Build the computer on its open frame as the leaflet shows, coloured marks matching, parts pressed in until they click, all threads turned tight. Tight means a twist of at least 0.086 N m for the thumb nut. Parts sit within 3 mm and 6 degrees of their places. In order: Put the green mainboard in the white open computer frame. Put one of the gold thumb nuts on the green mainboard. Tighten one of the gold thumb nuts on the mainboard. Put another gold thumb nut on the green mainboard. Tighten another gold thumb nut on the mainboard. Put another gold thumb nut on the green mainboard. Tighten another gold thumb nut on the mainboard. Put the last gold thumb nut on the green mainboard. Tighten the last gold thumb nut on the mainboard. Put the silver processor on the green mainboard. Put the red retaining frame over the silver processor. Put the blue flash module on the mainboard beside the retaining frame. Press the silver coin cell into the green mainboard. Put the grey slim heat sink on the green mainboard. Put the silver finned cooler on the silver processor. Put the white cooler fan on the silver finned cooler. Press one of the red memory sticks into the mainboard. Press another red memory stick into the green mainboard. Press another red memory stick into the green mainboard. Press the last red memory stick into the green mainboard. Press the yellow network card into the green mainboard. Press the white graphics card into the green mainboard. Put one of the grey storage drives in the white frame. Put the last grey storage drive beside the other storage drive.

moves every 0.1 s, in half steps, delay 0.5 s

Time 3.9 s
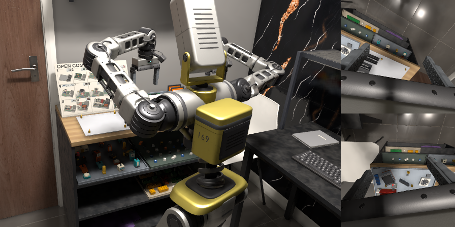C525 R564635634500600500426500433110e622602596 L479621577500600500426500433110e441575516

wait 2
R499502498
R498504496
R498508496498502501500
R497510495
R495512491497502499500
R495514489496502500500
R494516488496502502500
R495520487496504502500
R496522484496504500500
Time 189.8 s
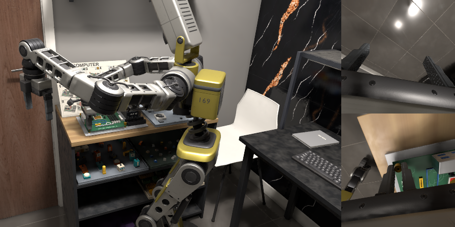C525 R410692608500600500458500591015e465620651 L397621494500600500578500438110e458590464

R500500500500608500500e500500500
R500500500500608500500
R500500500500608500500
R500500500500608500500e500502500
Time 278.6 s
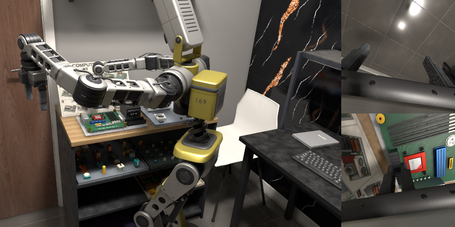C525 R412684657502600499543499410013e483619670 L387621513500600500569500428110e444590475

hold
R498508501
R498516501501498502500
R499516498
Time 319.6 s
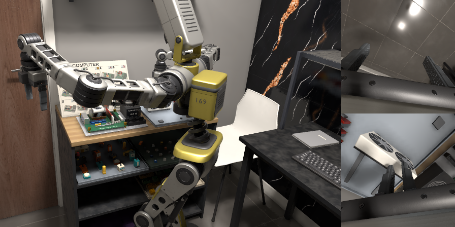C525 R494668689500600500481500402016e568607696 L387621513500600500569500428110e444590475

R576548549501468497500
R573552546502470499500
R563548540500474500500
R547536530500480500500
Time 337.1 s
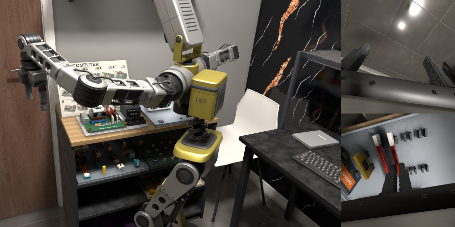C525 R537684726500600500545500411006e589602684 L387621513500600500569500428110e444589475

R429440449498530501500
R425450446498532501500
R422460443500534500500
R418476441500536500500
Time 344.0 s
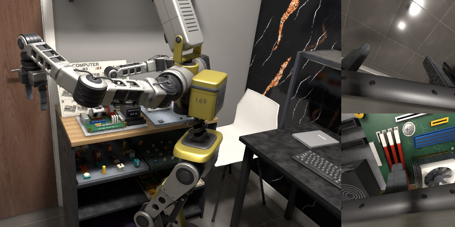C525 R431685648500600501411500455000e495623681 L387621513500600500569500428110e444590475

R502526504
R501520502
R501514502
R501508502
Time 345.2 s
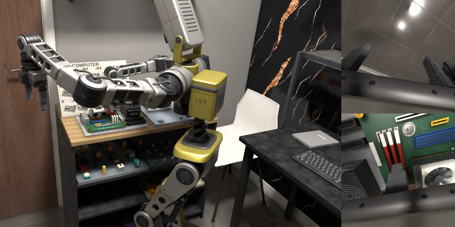C525 R431686648500600500411500455000e495624681 L387621513500600500569500428110e444590475

R577474564500464500500e586478546
R581476566499464498500e592484539
R581478566501464497500e592482531
R581478566501464497500e596480525
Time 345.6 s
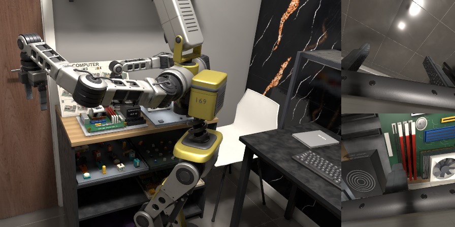C525 R437679652499600501414500448000e500621686 L387621513500600500569500428110e444590475

R581478566500464500507e599480517
R581484566500464500500e597482509
R582490568499464498505e595484501
R582496568499464498500e594482495
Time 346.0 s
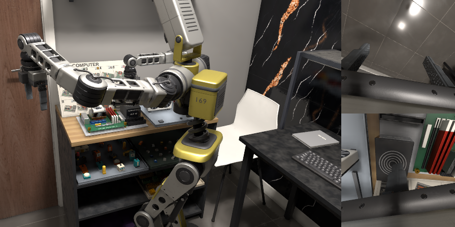C525 R453673666499600500431500428000e519616696 L387621513500600500569500428110e444589475

R582500568502464499504
R582500568502464499500
R582500568499462498504
R584502567499462498500
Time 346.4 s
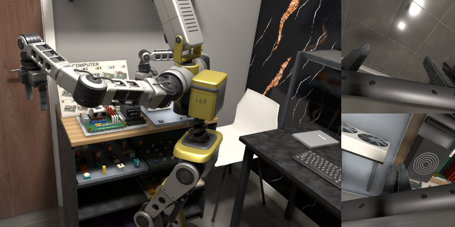C525 R473668683499600500456500410009e541611701 L387621513500600500569500428110e444590475

R582502568500464500500
R582510568500464500500
R581520566502464499500
R578530566502464499500
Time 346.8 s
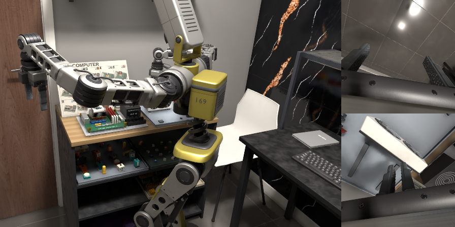C525 R492668698499600500482500402017e562608698 L387621513500600500569500428110e444590475

R577538562500464500503
R573544559500466500500
R566544554502470499500
R551536543502476499500
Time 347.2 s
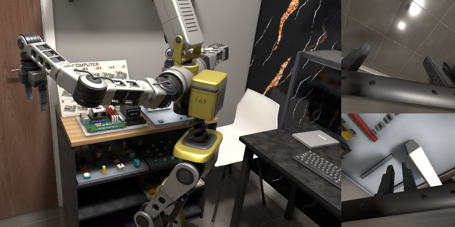C525 R507669712499600499507500400017e577604692 L387621513500600500569500428110e444590475

R536524531502484499500e505506497
R520512517500492500500
R507504505
hold
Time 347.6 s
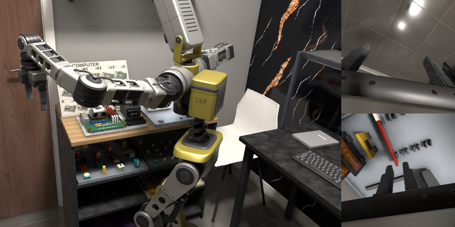C525 R526678727499600499535500406020e583602689 L387621513500600500569500428110e444590475

hold
R498518501502500499500
R498534501
R500536500502498499500
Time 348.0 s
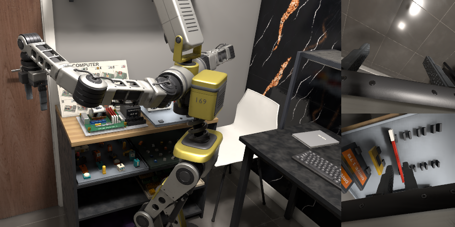C525 R533683733499600499545500411020e584603688 L387621513500600500569500428110e444590475

R500530500
R499516498500500500500
hold
R500500500
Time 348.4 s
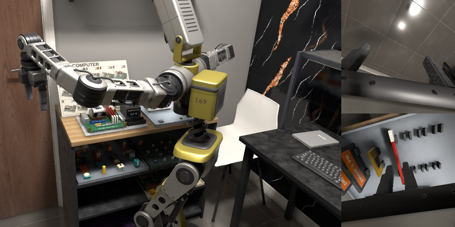C525 R533685733500600500545500411020e583603688 L387621513500600500569500428110e444590475

hold
R500500500500500500497
hold
R500500500500500500497
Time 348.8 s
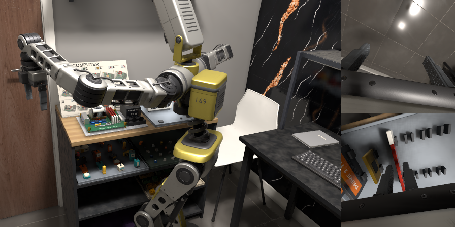C525 R533691733500600500545500411020e581603690 L387621513500600500569500428110e444590475

hold
R500500500500500500497
hold
R500500500500500500497
hold
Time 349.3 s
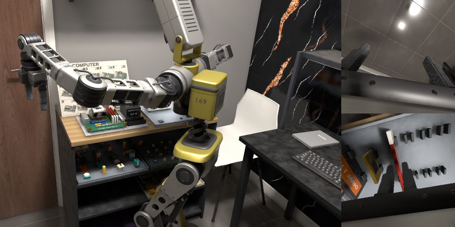C525 R533691733500600501545500411017e581603690 L387621513500600500569500428110e444590475

R500500500500500500497
hold
R500498500
R500486500500500500507
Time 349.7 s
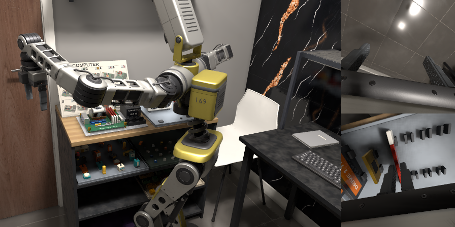C525 R533691733500600501545500411007e581603690 L387621513500600500569500428110e444590475

R500472500
R500470500
R498474501
R500486500
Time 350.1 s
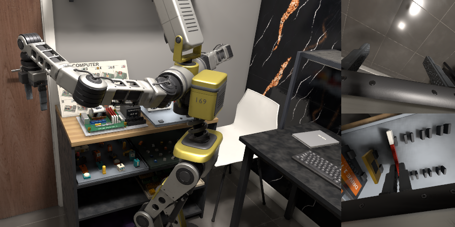C525 R533691733500600500545500411006e581603690 L387621513500600500569500428110e444590475

hold
hold
R488480490500506500500
R474458480500512500500
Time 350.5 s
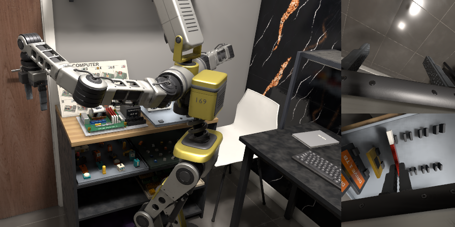C525 R533685733500600501545500411006e583603689 L387621513500600500569500428110e444590475

R457448464500520500500
R441448451500528500500
R433448444500530500500
R430450442500532500500
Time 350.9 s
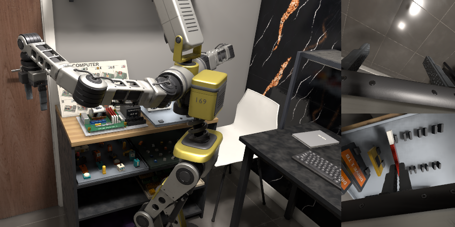C525 R533684733500600500545500411006e583602688 L387621513500600500569500428110e444590475

R429452440498534501500
R429456440497534499500
R428464438497534499500
R425474437500534500500
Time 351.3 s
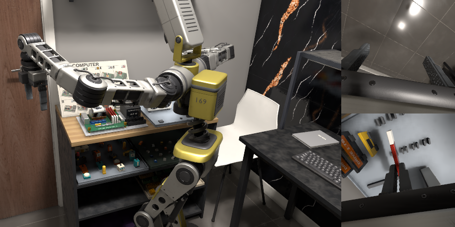C525 R522672724500600501529501404006e584602688 L387621513500600500569500428110e444590475

R423484438500536500500
R423494436498536501500
R424500435498536501500
R424502435500536500500e421510520
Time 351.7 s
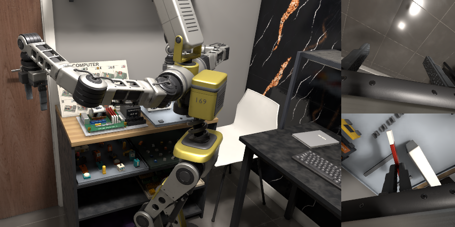C525 R508663712501600501507501400006e577604692 L387621513500600500569500428110e444590475

R424504435501536502500e417508513
R423506438501538502500e417508509
R425514437498538501500
R423516436498536501500
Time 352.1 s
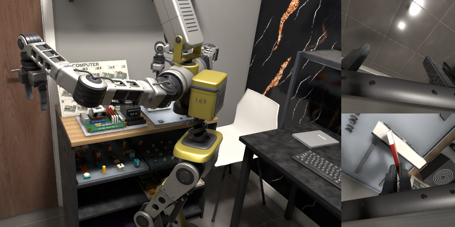C525 R490659696501600500477500403006e563607698 L387621513500600500569500428110e444590475

R424520435500536500500
R424522435501536502500
R424522435501536502500
R425522437500536500500e413508470
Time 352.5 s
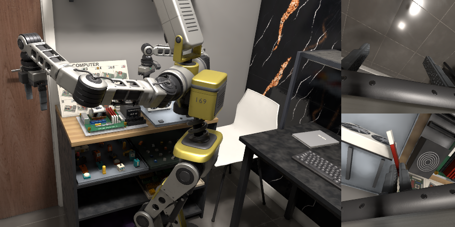C525 R475660683501600501454501411006e545609701 L387621513500600500569500428110e444589475

R426524439498534501500e417510464
R431528443499532503500
R448540455501524502500
R464548469501516502500
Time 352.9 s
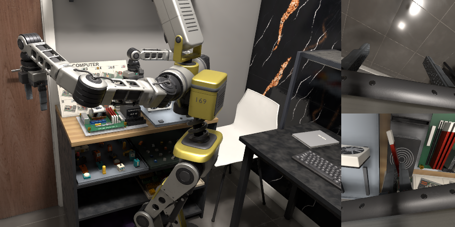C525 R458664669501600500431501427006e524613698 L387621513500600500569500428110e444589475

R480550483501510502500
R493546495
R497526499498502501500
R500508500
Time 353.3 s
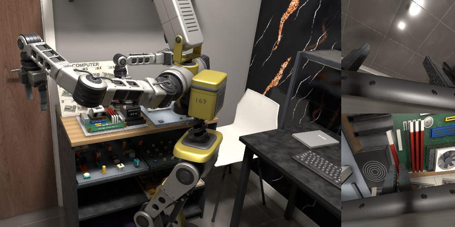C525 R441671654501600500414501450006e505616690 L387621513500600500569500428110e444590475

R500498500500500500500
hold
R500500500
R500508500
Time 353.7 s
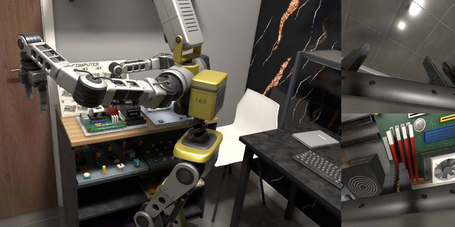C525 R437681651500600500411501455006e500622685 L387621513500600500569500428110e444590475

R500514500500498500500
R500514500
R500512500
R500510500
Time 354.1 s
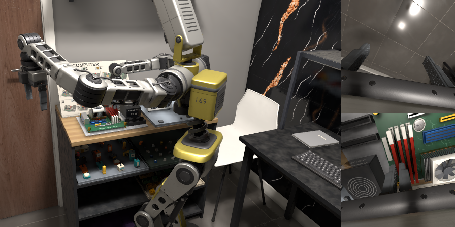C525 R437681651500600500410500455006e500622685 L387621513500600500569500428110e444590475

R500508500
R500506500
hold
hold
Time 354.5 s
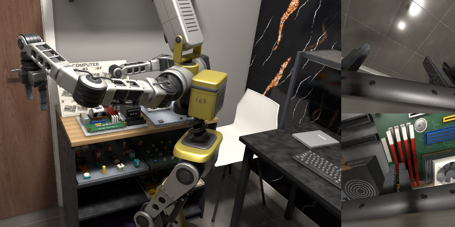C525 R437684651500600500411500455006e500623685 L387621513500600500569500428110e444590475

hold
hold
R500500500502500499510
R500498500502500499507
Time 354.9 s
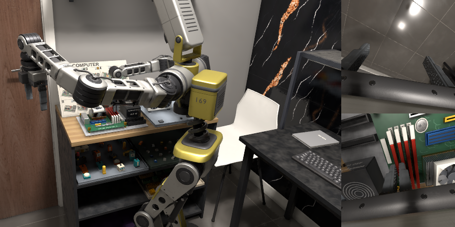C525 R437686651500600500411500455006e500624685 L387621513500600500569500428110e444590475

R500500500
R500500500
hold
R500492500
R500486500
R500488500
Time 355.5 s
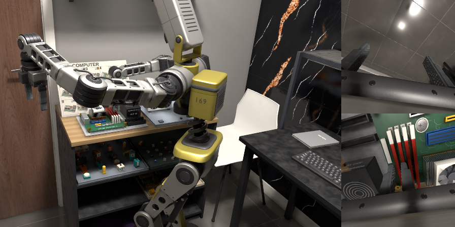C525 R437686651501600501411501455013e500624685 L387621513500600500569500428110e444590475

R500494500
hold
hold
R500500500500500500497
hold
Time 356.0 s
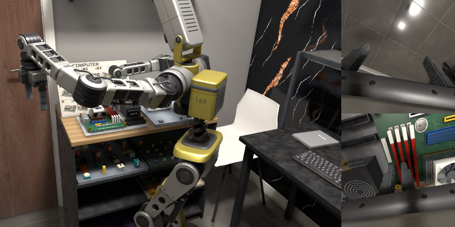C525 R437684651500600501411501455013e500624685 L387621513500600500569500428110e444590475

R500500500500500500497
hold
R500502500500500500497
R500506500
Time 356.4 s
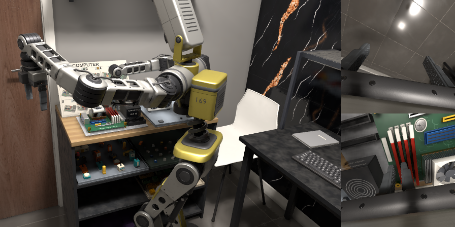C525 R437683651501600501411501455013e500623685 L387621513500600500569500428110e444590475

R502510499
R500510500
R500510500
hold
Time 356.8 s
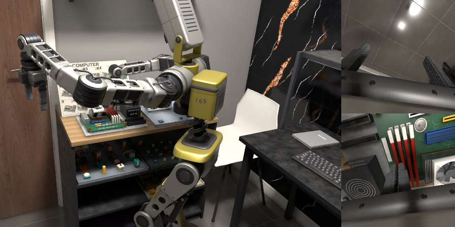C525 R437683651500600501411501455004e500623685 L387621513500600500569500428110e444590475

hold
R500506500
R500512500
R500516500
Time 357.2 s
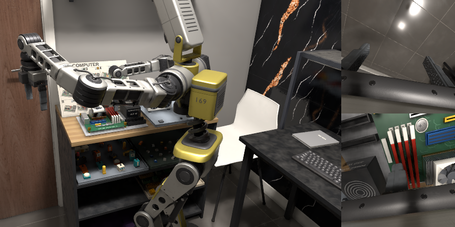C525 R437685651501600501411501455000e500624685 L387621513500600500569500428110e444590475

R500520500e500500500
R503524501
R503524501
R503526501
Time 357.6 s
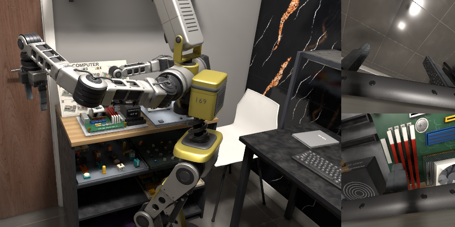C525 R437685651500600501411501455000e500624685 L387621513500600500569500428110e444590475

R503524501
R503518501
R502512499
R502506499
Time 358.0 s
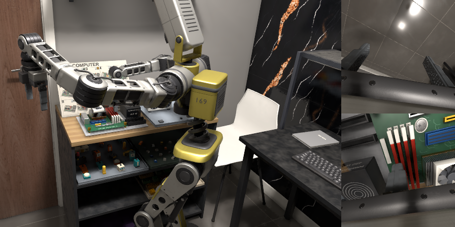C525 R437686651500600501411500455000e500624685 L388621513500600500569500428110e444590475

R502500499
hold
R500500500
hold
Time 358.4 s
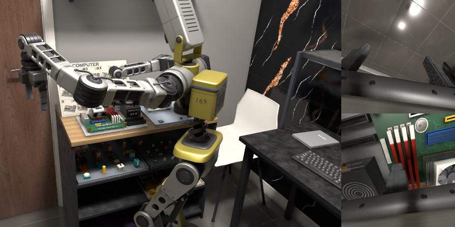C525 R437686651500600500411500455000e500624685 L388621513500600500569500428110e444590475

hold
R509478509500496500500
R519456520500490500500
R537452537498482501500
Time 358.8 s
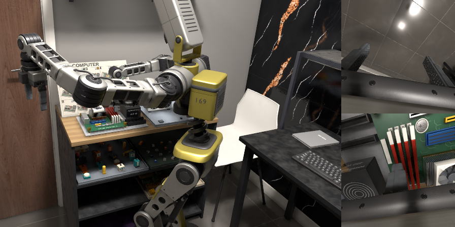C525 R437686651500600501411501455000e500624685 L387621513500600500569500428110e444590475

R554460553500474500500
R565468566500470500500
R570472572500466500500
R573476573499464498500
R573478573499466498500e587472525
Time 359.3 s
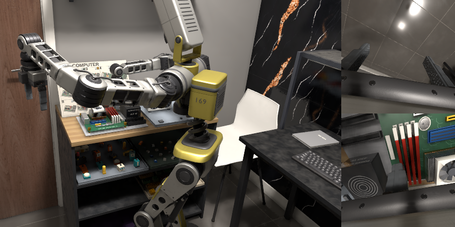C525 R438682652500600501412501453000e502621687 L387621513500600500569500428110e444590475

R573480573502466499500
R573480573502464499510
R574488575499464498507
R575494576499464498500
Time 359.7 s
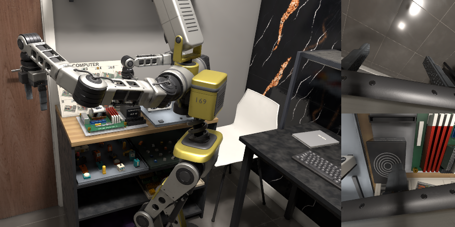C525 R450674664500600500423500436000e518617696 L387621513500600500569500428110e444590475

R575498576500464500506
R574502575500464500509
R574506575502462499500
R574510575502462499504
